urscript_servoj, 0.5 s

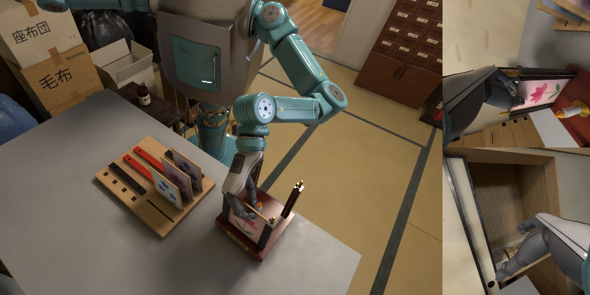R joints 96 57 -42 131 33 -104 113, 525 -292 480, 85 26 -45, 44 -83 36, 96, tips 15 -12 123, 21 106 124, 4 106 125. L joints 63 53 -41 102 32 -82 2, 605 400 173, 17 56 -81, -96 29 0, 0, tips 15 -40 125, 23 -55 125, 6 -54 126. Torso joints 264. Base. Camera 868 434 690, -59 -26 -77, -43 90 3
servoj([1.6720, 0.9924, -0.7314, 2.2942, 0.5798, -1.8089, 1.9741]) # right
rq_move(0) # right
set_thumb([0.015, -0.012, 0.123]) # right
set_index([0.021, 0.106, 0.124]) # right
set_middle([0.004, 0.106, 0.125]) # right
servoj([1.1055, 0.9202, -0.7112, 1.7882, 0.5561, -1.4383, 0.0369]) # left
rq_move(255) # left
set_thumb([0.015, -0.040, 0.125]) # left
set_index([0.023, -0.055, 0.125]) # left
set_middle([0.006, -0.054, 0.126]) # left
set_torso([0.264])
set_base([0.000, 0.000, 0.0000])

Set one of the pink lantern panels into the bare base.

servoj([1.1049, 0.9202, -0.7114, 1.7861, 0.5567, -1.4373, 0.0361]) # left
rq_move(227) # left
set_thumb([0.015, -0.033, 0.125]) # left
set_index([0.024, -0.062, 0.126]) # left
set_middle([0.006, -0.061, 0.126]) # left
set_base([0.000, 0.000, 0.0001])
